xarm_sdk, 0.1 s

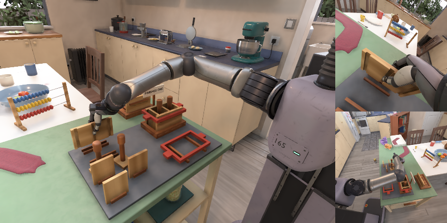R 541 -467 89, 35 11 -93, 22 -98 -3, 7, tips 13 27 105, 18 47 106, 3 46 105, -11 45 102. Base. Camera 601 182 514, -44 -76 -48, -88 48 5
arm.set_servo_cartesian([541.4, -466.7, 89.0, -178.2, -21.3, 12.1])
arm.set_gripper_position(72)
arm.move_thumb(12.8, 26.8, 104.7)
arm.move_index(18.0, 46.6, 105.6)
arm.move_middle(3.2, 45.9, 104.9)
arm.move_ring(-10.7, 45.0, 102.2)
base.move(0.0, 0.0, 0.0)

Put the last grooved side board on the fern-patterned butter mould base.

arm.set_servo_cartesian([524.0, -487.3, 143.9, -178.3, -20.8, 12.1])
arm.set_gripper_position(0)
arm.move_thumb(12.8, 32.1, 102.9)
arm.move_index(17.6, 43.9, 104.0)
arm.move_middle(3.3, 45.3, 104.5)
arm.move_ring(-10.7, 43.9, 101.5)
